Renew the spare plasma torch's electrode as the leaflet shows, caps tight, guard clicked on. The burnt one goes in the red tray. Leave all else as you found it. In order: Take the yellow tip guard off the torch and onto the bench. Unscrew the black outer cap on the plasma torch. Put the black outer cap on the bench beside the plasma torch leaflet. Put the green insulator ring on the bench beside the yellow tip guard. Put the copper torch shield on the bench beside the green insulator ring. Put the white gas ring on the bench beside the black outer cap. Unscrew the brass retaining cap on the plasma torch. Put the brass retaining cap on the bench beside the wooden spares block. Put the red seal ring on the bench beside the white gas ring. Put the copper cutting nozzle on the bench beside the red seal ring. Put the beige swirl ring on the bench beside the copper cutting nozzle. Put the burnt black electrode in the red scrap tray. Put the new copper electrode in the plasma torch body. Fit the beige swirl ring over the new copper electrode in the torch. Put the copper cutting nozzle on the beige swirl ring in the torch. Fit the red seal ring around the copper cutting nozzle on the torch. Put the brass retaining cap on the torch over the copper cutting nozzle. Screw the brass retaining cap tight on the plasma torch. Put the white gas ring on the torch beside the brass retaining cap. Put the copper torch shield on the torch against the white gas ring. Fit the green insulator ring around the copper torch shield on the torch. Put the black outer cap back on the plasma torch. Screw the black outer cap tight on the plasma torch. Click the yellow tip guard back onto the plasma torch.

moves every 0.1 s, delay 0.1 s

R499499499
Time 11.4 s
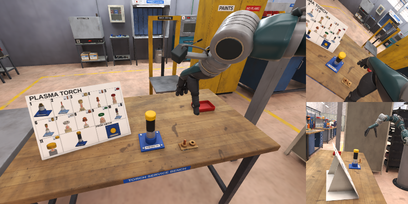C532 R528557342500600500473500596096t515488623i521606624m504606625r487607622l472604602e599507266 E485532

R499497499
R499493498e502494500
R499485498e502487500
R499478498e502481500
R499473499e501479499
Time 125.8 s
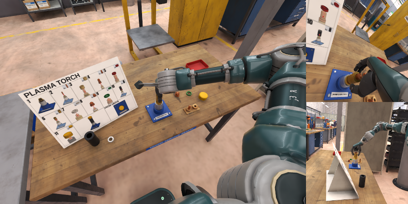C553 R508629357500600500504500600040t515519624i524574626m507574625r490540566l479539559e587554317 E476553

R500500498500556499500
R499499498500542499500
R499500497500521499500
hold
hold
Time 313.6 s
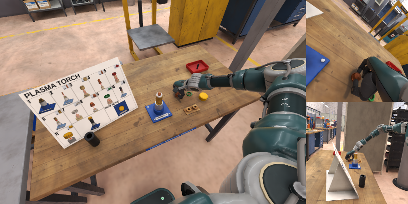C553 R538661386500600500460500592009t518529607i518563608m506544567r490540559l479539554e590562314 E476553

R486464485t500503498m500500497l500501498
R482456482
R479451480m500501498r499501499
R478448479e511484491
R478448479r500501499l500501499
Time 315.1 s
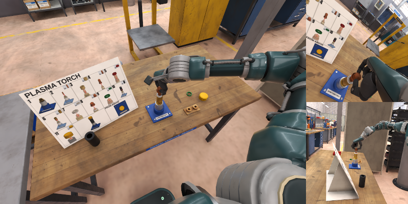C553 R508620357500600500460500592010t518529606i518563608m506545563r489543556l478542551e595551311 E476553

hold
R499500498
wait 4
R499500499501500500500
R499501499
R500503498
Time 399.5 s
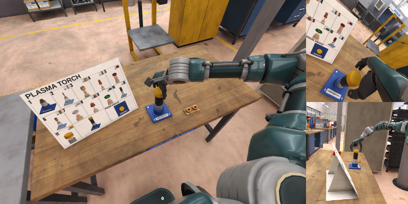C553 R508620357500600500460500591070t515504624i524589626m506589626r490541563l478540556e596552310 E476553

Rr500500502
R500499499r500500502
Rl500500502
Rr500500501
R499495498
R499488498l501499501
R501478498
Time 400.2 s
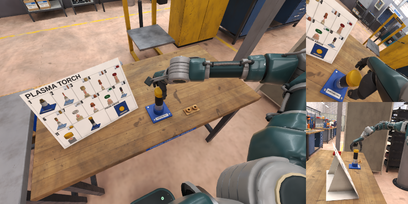C553 R508618357500600500460500591071t515504624i524589626m506589625r490540566l478539559e596551310 E476553

R504470498
R514467497
R529469496
R543472494
R549474494
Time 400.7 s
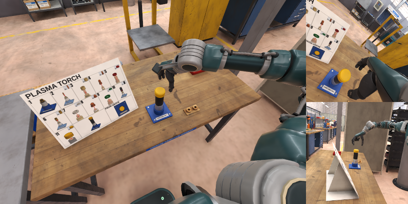C553 R519603356500600500460500591071t515504624i524589626m506589625r490540566l479539560e606550299 E476553

R550479494
R548487494
R542498495
R531509496
R519514497
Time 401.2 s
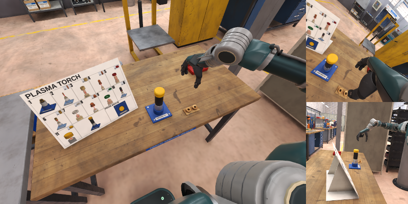C553 R542599354500600501460500591071t515504624i524589626m506589625r490540566l479539560e616555280 E476553

R509512498
R502507498
hold
hold
hold
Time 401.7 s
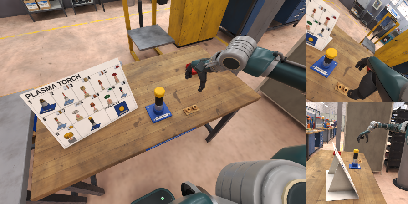C553 R544602354500600500460500591071t515504624i524589626m506589625r490540566l479539560e617556277 E476553

hold
hold
hold
hold
hold
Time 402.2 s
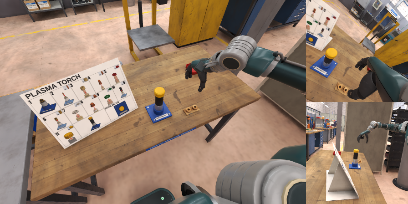C553 R544602354500600500460500591071t515504624i524589626m506589625r490540566l479539560e617556277 E476553

hold
hold
hold
hold
hold
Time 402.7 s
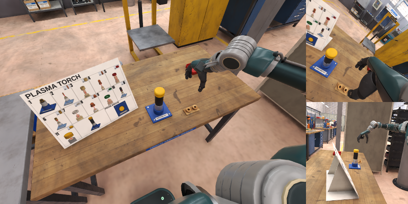C553 R544602354500600500460500591071t515504624i524589626m506589625r490540566l479539560e617556277 E476553

done
